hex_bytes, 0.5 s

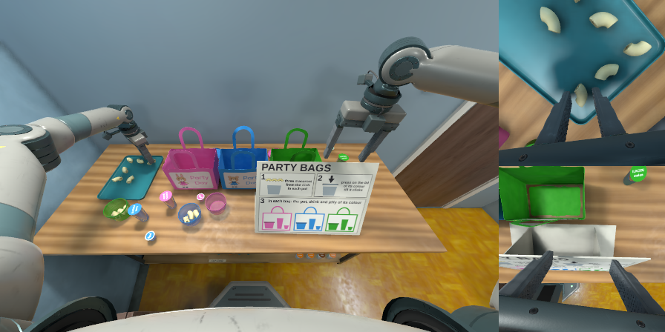R 297 369 367, 0 100 0, 99 0 -14, 96. L -518 622 591, -1 100 -1, -78 0 63, 36. Base. Head 0 49. Camera 659, 0 75 66, 100 0 0

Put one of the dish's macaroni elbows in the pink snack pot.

8008008008008008003FA8047FC8827FB7F17FEB81800800800800800
